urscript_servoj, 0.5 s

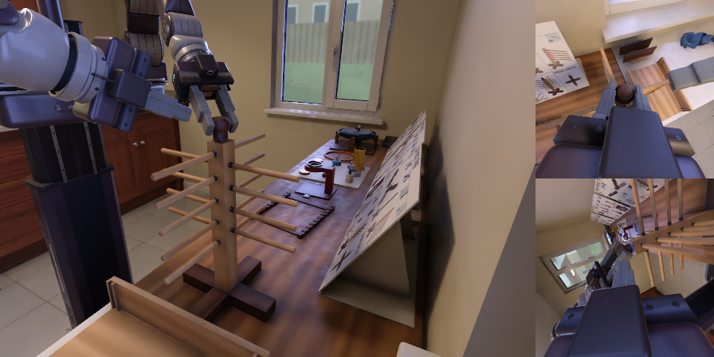R joints 18 58 6 63 -117 -85 144, 584 -155 401, 8 91 -42, -9 -41 -91, 0. L joints -27 35 14 94 5 -11 -4, 593 -75 372, 67 -32 -67, -44 -90 -1, 32. Torso joints 885. Base. Camera 921 -453 469, -49 79 -37, 85 53 2
servoj([0.3205, 1.0119, 0.1035, 1.0994, -2.0484, -1.4852, 2.5133]) # right
rq_move(255) # right
servoj([-0.4654, 0.6108, 0.2414, 1.6371, 0.0800, -0.1902, -0.0758]) # left
rq_move(167) # left
set_torso([0.885])
set_base([0.000, 0.000, 0.0000])

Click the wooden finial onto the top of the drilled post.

servoj([0.3205, 1.0143, 0.1025, 1.0968, -2.0484, -1.4860, 2.5150]) # right
rq_move(254) # right
servoj([-0.4658, 0.6255, 0.2516, 1.6331, 0.0732, -0.2107, -0.0689]) # left
rq_move(193) # left
